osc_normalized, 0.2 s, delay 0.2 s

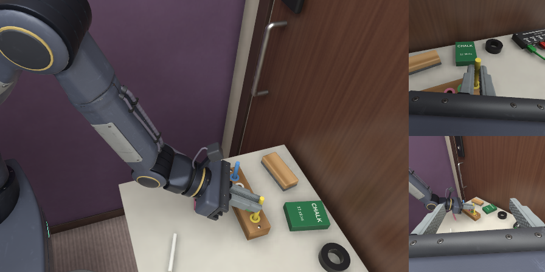R 382 -319 1144, 66 74 -15, 75 -67 1, 110. L 578 -31 893, 83 -37 -42, -41 -91 0, 8. Camera 318 -329 1490, 28 62 -74, 94 -34 7

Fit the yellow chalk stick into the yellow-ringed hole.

[0.000, 0.000, 0.000, 0.000, 0.000, 0.000, -1.00, 0.000, 0.000, -0.045, 0.000, 0.000, 0.000, 0.90]
